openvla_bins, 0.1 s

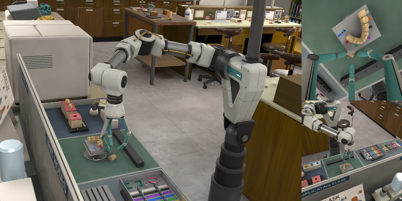R -153 190 1406, -7 92 39, 61 -27 75, 35, tips 0 -24 199, 21 12 199, -20 12 199. Base. Camera 784, 8 -92 -39

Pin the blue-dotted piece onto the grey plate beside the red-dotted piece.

128 128 128 128 128 128 51 128 128 128 128 128 128 128 128 128 128 128 128
